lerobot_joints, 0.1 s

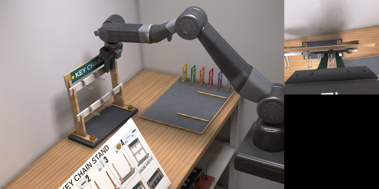R joints -8 54 39 -3 72 12, 801 20 266, 27 -2 -96, -6 -100 0, 24. Torso joints 489. Base. Camera -242 1352 1107, 47 -72 -51, -86 -51 -8
{"j1.pos": -7.5, "j2.pos": 53.8, "j3.pos": 38.7, "j4.pos": -3.3, "j5.pos": 72.0, "j6.pos": 11.8, "grip.pos": 22, "t1.pos": 489.3, "forward.pos": 0.0, "left.pos": 0.0, "turn_left.pos": 0.0}

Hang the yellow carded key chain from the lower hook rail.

{"j1.pos": -7.4, "j2.pos": 52.8, "j3.pos": 39.2, "j4.pos": -3.2, "j5.pos": 72.4, "j6.pos": 11.7, "grip.pos": 22, "t1.pos": 489.3, "forward.pos": 0.0, "left.pos": 0.0, "turn_left.pos": 0.0}
